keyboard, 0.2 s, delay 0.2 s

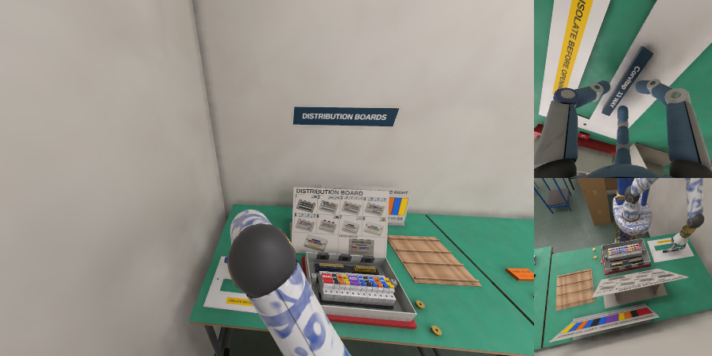R -53 676 421, -1 100 0, 10 0 100, 43, tips 0 -30 147, 26 15 147, -26 15 147. Base. Camera 720, 0 51 86, 100 0 0

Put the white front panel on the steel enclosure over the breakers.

> f10 w1
